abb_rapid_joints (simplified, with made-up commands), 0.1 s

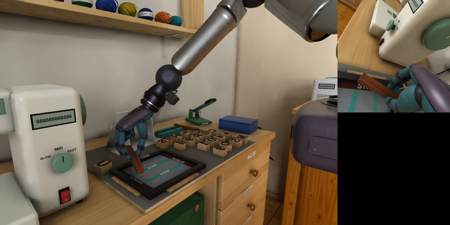R joints 22 58 46 104 -39 8 -28, 523 203 833, 5 -2 -100, 43 90 1, 14, tips 15 31 124, 24 59 125, 6 60 125, -10 43 56, -22 42 51. Torso joints 684. Base. Camera 63 521 1062, 69 -70 -20, -72 -70 -1
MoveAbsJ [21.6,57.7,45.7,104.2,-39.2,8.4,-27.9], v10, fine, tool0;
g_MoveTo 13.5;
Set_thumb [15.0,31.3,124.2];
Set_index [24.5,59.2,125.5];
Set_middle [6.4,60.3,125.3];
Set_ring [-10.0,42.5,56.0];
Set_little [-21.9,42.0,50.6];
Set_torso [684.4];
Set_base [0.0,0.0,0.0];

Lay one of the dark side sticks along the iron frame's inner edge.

MoveAbsJ [26.7,63.8,54.3,103.2,-42.7,16.4,-37.9], v400, fine, tool0;
g_MoveTo 0.4;
Set_thumb [16.0,43.2,120.6];
Set_index [23.1,52.6,123.2];
Set_middle [6.1,55.2,123.4];
Set_ring [-10.4,42.0,56.6];
Set_little [-21.5,42.1,50.4];
Set_base [0.0,-0.2,0.0];
